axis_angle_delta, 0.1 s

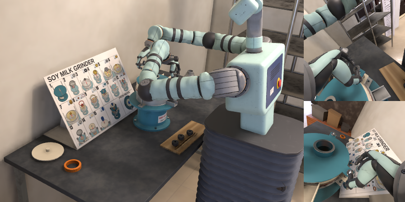R 609 -56 263, -21 10 -97, 42 91 0, 20, tips 14 17 91, 14 62 92, 5 36 62. L 426 -57 265, -24 -2 -97, -9 100 0, 8, tips 14 -24 91, 15 -52 92, 5 -38 54. Base. Camera -315 1410 978, 45 -76 -46, -85 -53 5

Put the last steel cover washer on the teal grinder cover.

right position: 0.0 0.0 0.0; rotation: -0.96 0.25 0.12 0.1; gripper: 2.0; thumb: 0.0 0.0 0.0; index: 0.0 0.1 0.0; middle: 0.0 0.0 0.0
left position: 0.1 0.0 0.0; rotation: 0.54 -0.38 0.75 0.1; gripper: 0.0; thumb: 0.1 -0.8 -0.4; index: 0.1 0.7 -0.4; middle: 0.0 0.1 0.1
base: 0.0 0.0 0.0
